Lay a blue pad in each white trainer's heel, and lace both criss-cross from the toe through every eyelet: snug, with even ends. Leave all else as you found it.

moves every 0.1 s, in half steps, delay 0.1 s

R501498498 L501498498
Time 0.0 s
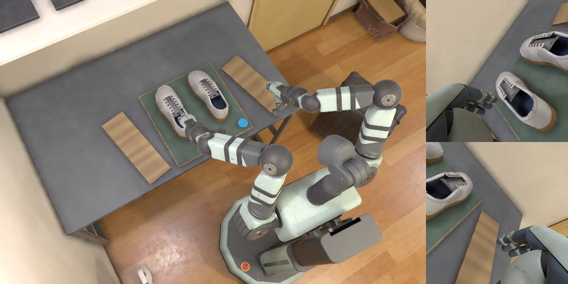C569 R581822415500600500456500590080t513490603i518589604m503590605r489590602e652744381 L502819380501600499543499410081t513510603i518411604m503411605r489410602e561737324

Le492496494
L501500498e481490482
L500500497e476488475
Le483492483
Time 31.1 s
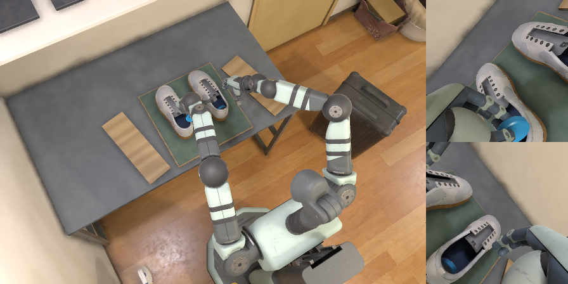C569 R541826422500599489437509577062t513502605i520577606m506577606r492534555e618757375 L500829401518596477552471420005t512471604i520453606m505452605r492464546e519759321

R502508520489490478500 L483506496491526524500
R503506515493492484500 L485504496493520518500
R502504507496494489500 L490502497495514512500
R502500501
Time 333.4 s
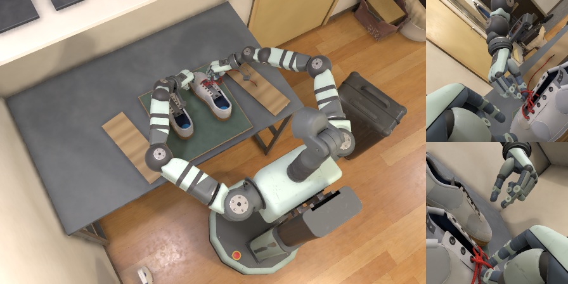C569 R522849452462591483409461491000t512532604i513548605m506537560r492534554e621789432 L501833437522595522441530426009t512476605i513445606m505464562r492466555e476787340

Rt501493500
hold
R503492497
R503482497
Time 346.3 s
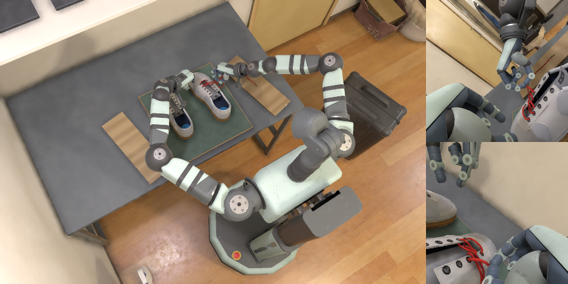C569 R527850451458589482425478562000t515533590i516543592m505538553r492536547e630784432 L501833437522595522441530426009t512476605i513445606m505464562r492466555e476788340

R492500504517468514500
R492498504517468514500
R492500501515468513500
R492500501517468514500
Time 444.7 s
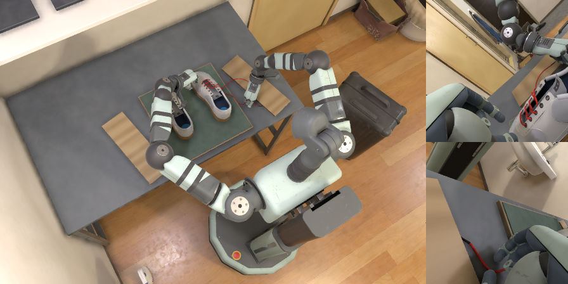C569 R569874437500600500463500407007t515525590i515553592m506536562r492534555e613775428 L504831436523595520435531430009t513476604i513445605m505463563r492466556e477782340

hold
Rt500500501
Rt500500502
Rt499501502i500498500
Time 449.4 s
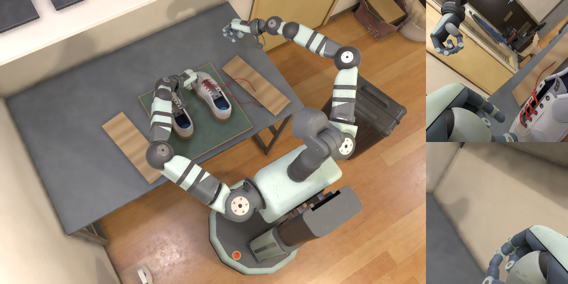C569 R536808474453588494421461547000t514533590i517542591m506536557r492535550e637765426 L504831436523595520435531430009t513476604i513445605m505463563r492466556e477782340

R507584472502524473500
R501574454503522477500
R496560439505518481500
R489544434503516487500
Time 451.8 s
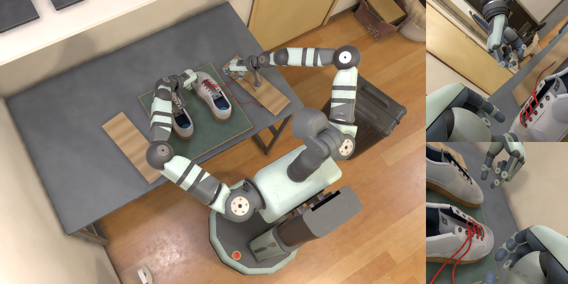C569 R545838449489599502404489526008t515524590i515555592m506536562r492534555e634760423 L504831436523595520435531430009t513476604i513445605m505463563r492466556e477782340

R528506495501464493500
R526510493501464493500
R525510492501464493500
R523512491501462493500
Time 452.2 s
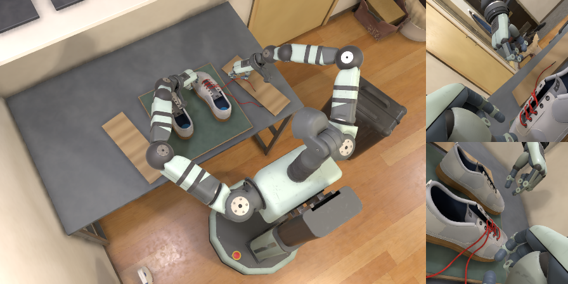C569 R551840448494600500400494499008t514525590i515554592m506536562r492534555e636761424 L504831436523595520435531430009t513476604i513445605m505463563r492466556e477782340

R523514491502462494500
R523516491502462494500
R522516489502462494500
R520518491502462494500
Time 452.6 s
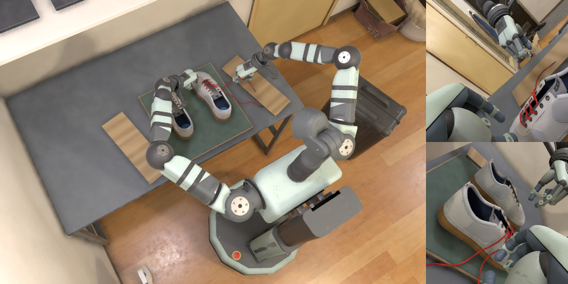C569 R555843446499600501404499472008t514525590i515554592m506536562r492534555e635761424 L504831436523595520435531430009t513476604i513445605m505463563r492466556e477782340

R519520490501462496500
R519522490503464497500
R519524487503464497500
R519526487503462497500
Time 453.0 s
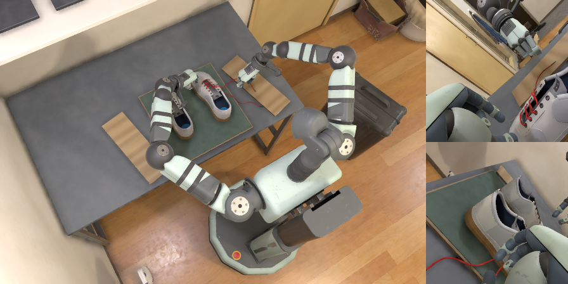C569 R559847444501600502415502448008t514525590i515554592m506536562r492534555e631762425 L504831436523595520435531430009t513476604i513445605m505463563r492466556e477782340

R516526487503462497500
R516528487503462497500
R516528487503462497500
R516528487503462497500
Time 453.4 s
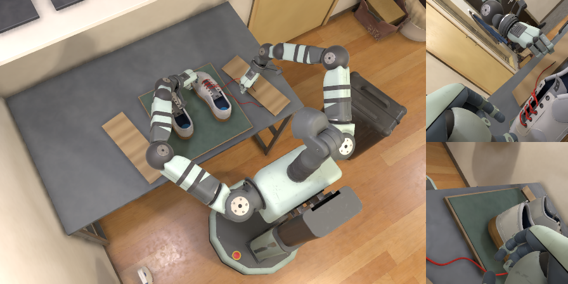C569 R563853442502600504433505426008t514525590i515554592m506536562r492534555e625763425 L504831436523595520435531430009t513476604i513445605m505463563r492466556e477782340

R513526487501462498500
R516528487501464498500
R516528487504462498500
R516526487503464497500
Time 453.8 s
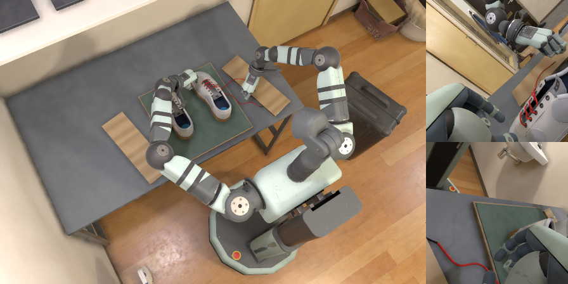C569 R566859440502600506455507411008t514525590i515554592m506536562r492534555e618765425 L504831436523595520435531430009t513476604i513445605m505463563r492466556e477782340

R515522489503466497500
R510518490501474498500
R508512494501484498500
R505506497500492500500
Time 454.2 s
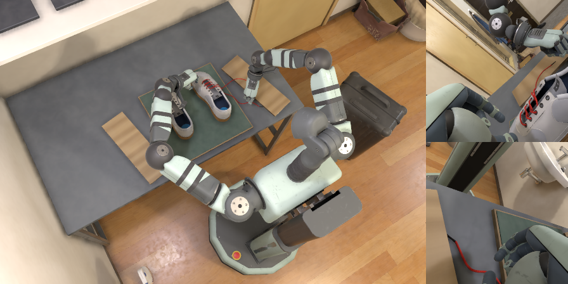C569 R568864438502600508475508403008t514525590i515554592m506536562r492534555e611766424 L504831436523595520435531430009t513476604i513445605m505463563r492466556e477782340

hold
hold
hold
R501504498502498501500t500502500i500497500
R503510497503492500500t500501499i500498499
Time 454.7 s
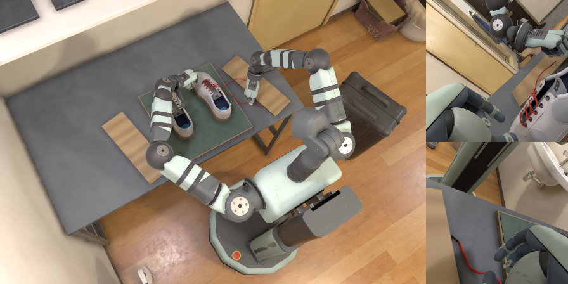C569 R568865438502600508478508403008t514525590i515554592m506536562r492534555e610766423 L504831436523595520435531430009t513476604i513445605m505463563r492466556e477782340

R504520495501484498500t500504499i501495498m500500498r500500498
R504528495501480498500t500501500i500499500m499500500r500501500
R504530495503480500500t500499500i500499500r500500501e479524503
R503526497502484501500t500502499i500497499m500500499r500500499e485522503
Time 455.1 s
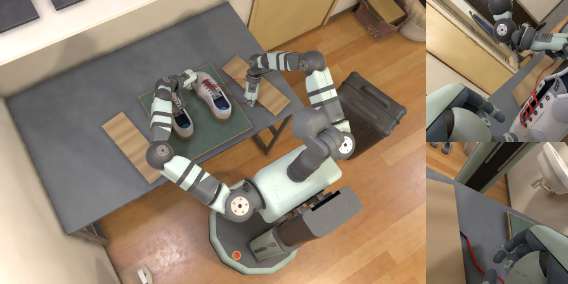C569 R569870437501600510489510401004t515527590i515551591m505536561r492534555e607769423 L504831436523595520436531430009t513476604i513445605m505463563r492466556e477782340

R504520498502492501500t500501500i500500501m500500501r500500501
R504518498i500499500r500500499
R501514498t500500501i500502501r500500501
R501510498
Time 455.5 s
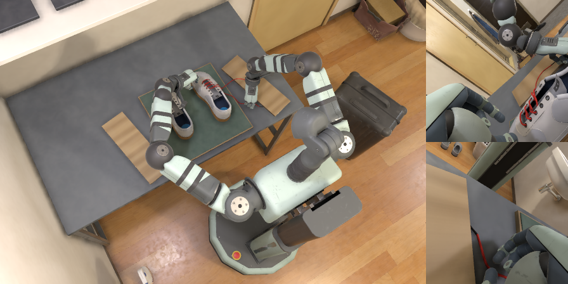C569 R569874437500599511494511401003t515528590i515550591m505536562r492534555e604772424 L504831436523595520435531430009t513476604i513445605m505463563r492466556e477782340

R501506498
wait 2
R501502498
Ri499500500
R501504498
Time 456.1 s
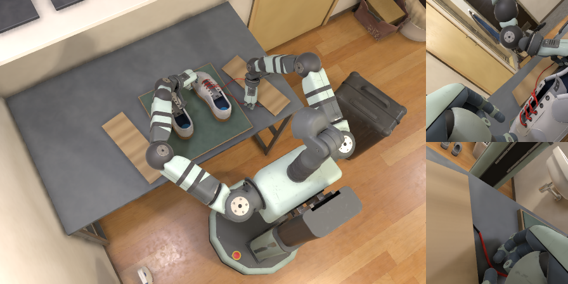C569 R569875437500599510494510401003t515528590i515551591m505536562r492534556e604773424 L504831436523595520435531430009t513476604i513445605m505463563r492466556e477782340

hold
Ri499501501
Ri499501502
hold
Ri499502502
R502504501t500501500i500500502
Rt500505500i500496501
hold
Rt500504500i500496501
Rt500503500i500496501
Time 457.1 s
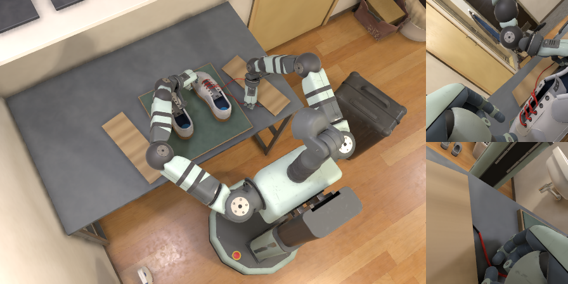C569 R569875437500599510494510401000t515531590i515547591m505536562r492534556e604773424 L504831436523595520436531430009t513476604i513445605m505463563r492466556e477782340

Rt500503500i500496501
Rt500503500i500496500
Rt500504500i501496500
Rt500505499
Rt500501499i500499500
Rt500504497i500496498m500500499r500500499
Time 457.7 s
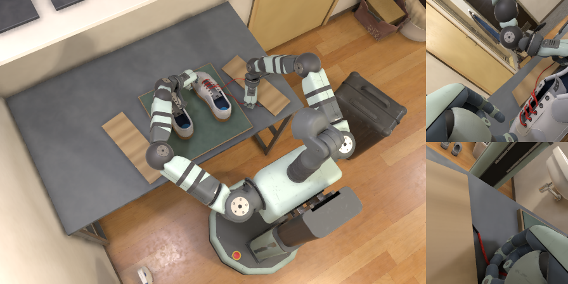C569 R569875437500599510494510401000t515534591i516544592m505536562r492534556e604773424 L504831436523595520435531430009t513476604i513445605m505463563r492466556e477782340

Rt501507495i501494496m500500497r500500497
R503504500t501509495i501493496
R503496500m500500497
R503488500m500500497r500500498
R501478498r500500498
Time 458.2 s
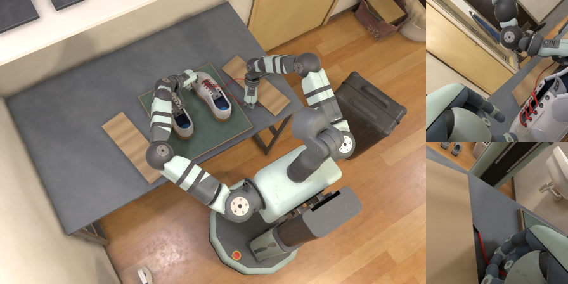C569 R569875437501599510494511401000t515534591i516543592m505536559r492534553e604773424 L504831436523595520436531430009t513476604i513445605m505463563r492466556e477782340

R503472497m500500497r500500498
R503470497r500500498
R501474498m500500497r500500498
R501484498r500500498
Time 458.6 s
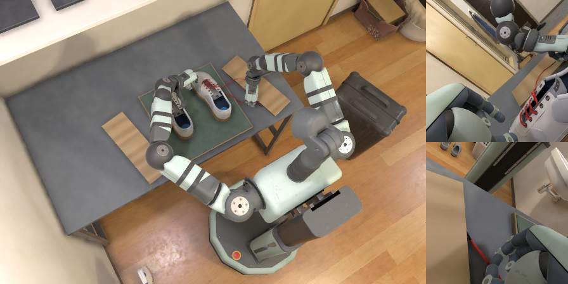C569 R569870437500599511494511401000t515534591i516544592m505536556r492534550e605769423 L504831436523595520435531430009t513476604i513445605m505463563r492466556e477782340

Rm500500498r500501498
Rm500501498
R501500498
R501498498r500501499
R500492500499504502500
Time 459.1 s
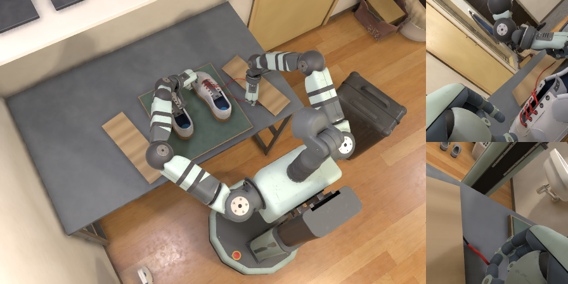C569 R569868437500599511494511401000t515534591i516544592m505537553r492535548e605768422 L504831436523595520435531430009t513476604i513445605m505463563r492466556e477782340

R499484504496510502500
R496472507495522503500
R497460510493530505500
R495452512493536505500
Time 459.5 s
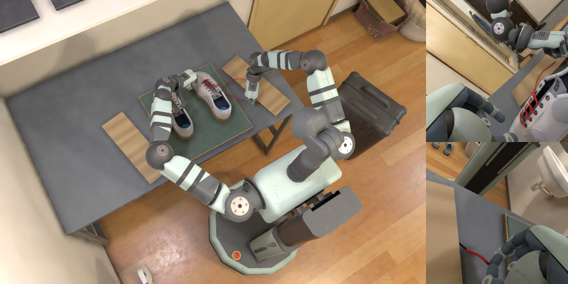C569 R568866438500600508487508401000t515534591i516544592m505537553r492536547e609767423 L504831436523595520435531430009t513476604i513445605m505463563r492466556e477782340

R494450513491538505500
R493452512491538505500
R494450513491538505500
R494450513491538505500
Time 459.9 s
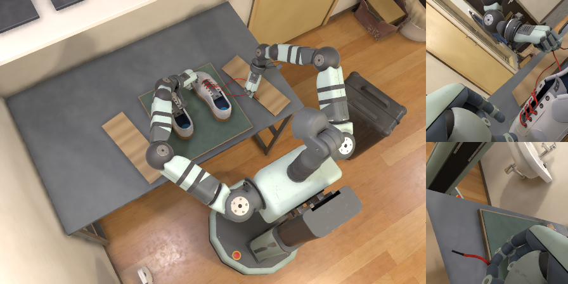C569 R567856441498600503461502408000t515534591i516544592m505537553r492536547e620765425 L504831436523595520435531430009t513476604i513445605m505463563r492466556e477782340

R495450512489538507500
R494450513491538508500
R493452512492536506500
R490450515491538505500
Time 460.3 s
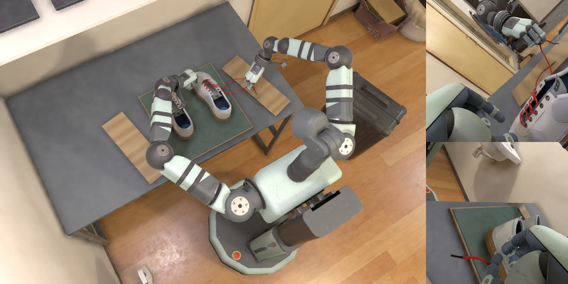C569 R565846444493600497438493422000t515534591i516544592m505537553r492536547e631764426 L504831436523595520435531430009t513476604i513445605m505463563r492466556e477782340

R487450515489538507500
R486450517488536508500
R485450518488536508500e532514503
R482450522490536510500e529514503
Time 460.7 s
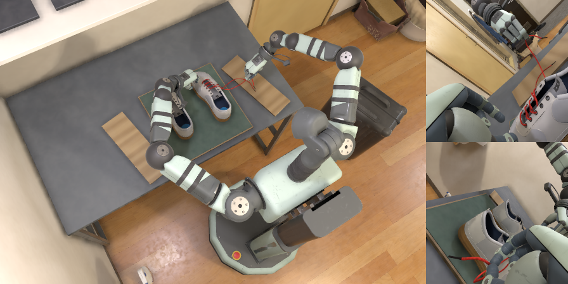C569 R562835447487599492420485442000t515534591i516544592m505537553r492536547e639764425 L504831436523595520435531430009t513476604i513445605m505463563r492466556e477782340

R478450523490536510500e520514504
R474452525487534510500
R469452529485534511500
R465450530486534514500
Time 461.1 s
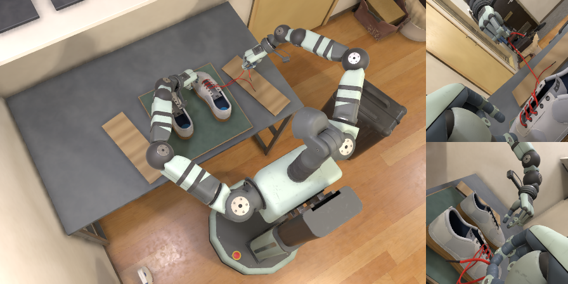C569 R558825452478597488409475466000t515534591i516544592m505537553r492536547e645767425 L504831436523595520435531430009t513476604i513445605m505463563r492466556e477782340

R462450531486534514500
R459450534486534514500
R459452534486534514500
R459452534486534514500
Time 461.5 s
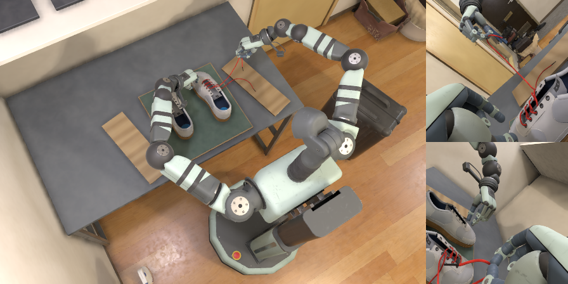C569 R549815460466593484407464492000t515534591i516544592m505537553r492536547e645769426 L504831436523595520435530430009t513476604i513445605m505463563r492466556e477782340

R459452534486532514500
R459454534486532514500
R462458533486534514500
R469476529489536507500
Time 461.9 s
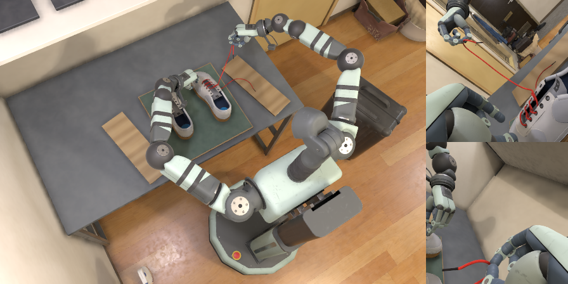C569 R540805467453587484412456518000t515534591i516544592m505537553r492536547e641770427 L504831436523595520435530430009t513476604i513445605m505463563r492466556e477782340

R477500522493536499500
R490530512496534489500
R503560505498532480500
R511578496502528473500
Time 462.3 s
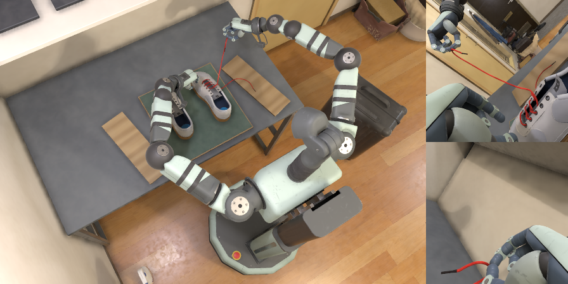C569 R535805473450586491420457542000t515534591i516544592m505537553r492536547e639769427 L504831436523595520435531430009t513476604i513445605m505463563r492466556e477782340

R513586487503526471500e482498500
R509582471503524471500e476498501
R501576454503522474500
R495556444504518483500
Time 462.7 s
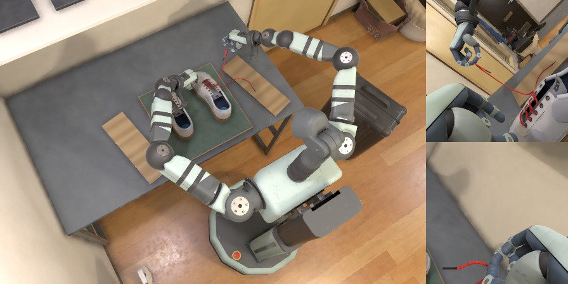C569 R538822471466594500423472557000t515534591i516544592m505537553r492536547e636768427 L504831436523595520435530430009t513476604i513445605m505463563r492466556e477782340

R489542434505516488500
R485532430503514490500
R484526432502510491500
R485522443502508494500
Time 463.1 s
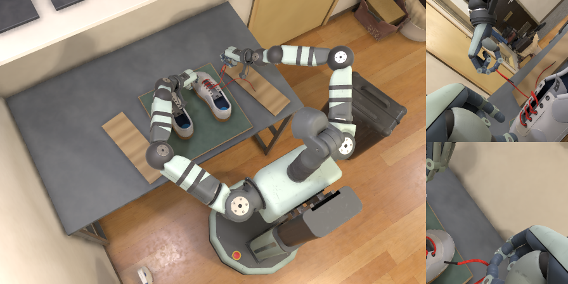C569 R536832459477597506428479566000t515534591i516544592m505537553r492536547e630765426 L504831436523595520435531430009t513476604i513445605m505463563r492466556e477782340

R490514458503506497500
R496508476
hold
hold
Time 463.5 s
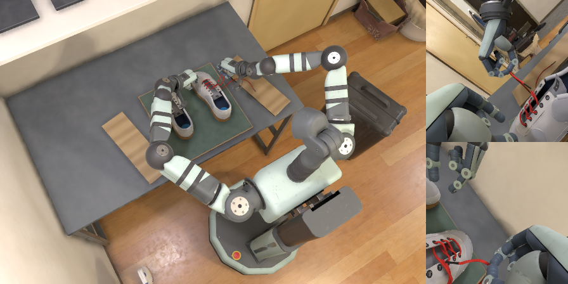C569 R533836450480598508430480569000t515534591i516544592m505537553r492536547e624763425 L504831436523595520436531430009t513476604i513445605m505463563r492466556e477782340

hold
hold
R503498497501506498500
R502496494504512495500
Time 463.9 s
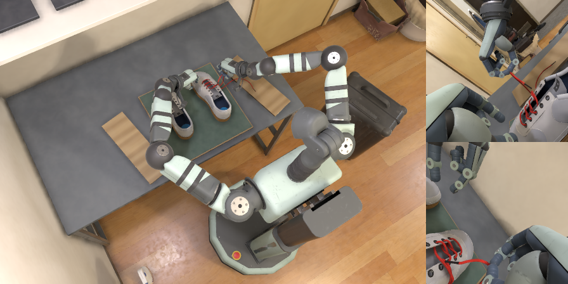C569 R533836450480598508430480568000t515534591i516544592m505537553r492536547e624763425 L504831436523595520435531430009t513476604i513445605m505463563r492466556e477782340

R503494490508520491500
R505494488510528488500
R506494487512532489500
R505494488512530489500
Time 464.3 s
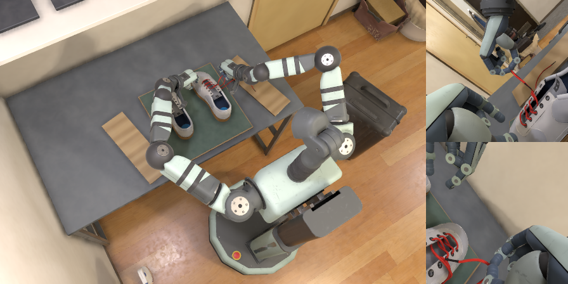C569 R534836449488598515441481578000t515534591i516544592m505537553r492536547e616759421 L504831436523595520435531430009t513476604i513445605m505463563r492466556e477782340

R505498491509522492500
R504504495507512495500
R504506498
hold
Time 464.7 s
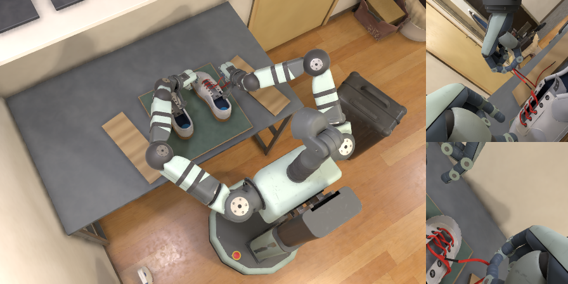C569 R535836447495597522450479584000t515534591i516544592m505537553r492536547e606757416 L504831436524595520436531430009t513476604i513445605m505463563r492466556e477782340

hold
hold
hold
hold
hold
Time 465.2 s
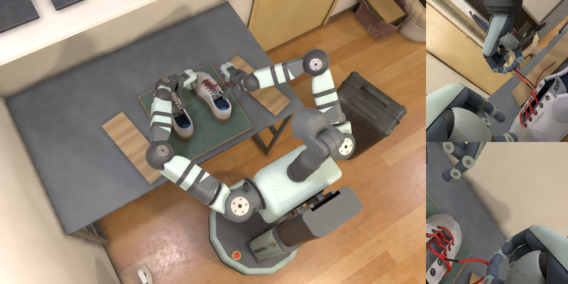C569 R535836448496597522450479584000t515534591i516544592m505537553r492536547e605757416 L504831436523595520435531430009t513476604i513445605m505463563r492466556e477782340

hold
R504504498
R506508499
R506510502
R505508504
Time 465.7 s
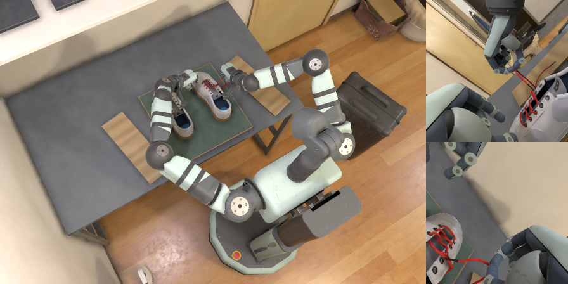C569 R535837448496597522450479584000t515534591i516544592m505537553r492536547e605758417 L504831436523595520436531430009t513476604i513445605m505463563r492466556e477782340

R503506503
hold
R503502497
R501502496
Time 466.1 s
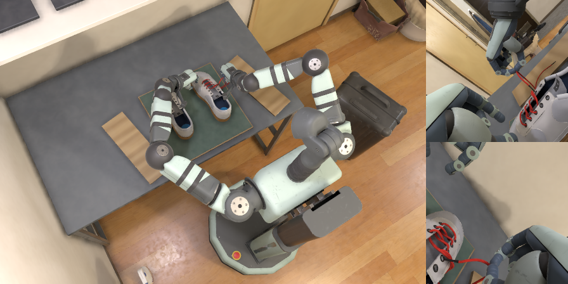C569 R536839448496597522450479584000t515534591i516544592m505537553r492536547e605758417 L504831436523595520436531430009t513476604i513445605m505463563r492466556e477782340

R498504496
R497504495
R497504495
R499504494
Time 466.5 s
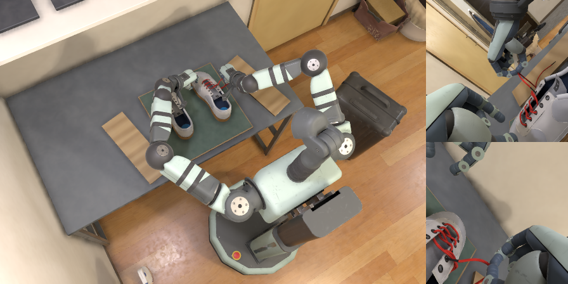C569 R535840447496597522450479584000t515534591i516544592m505537553r492536547e604759417 L504831436523595520435531430009t513476604i513445605m505463563r492466556e477782340

R501502496e498512506
hold
hold
hold
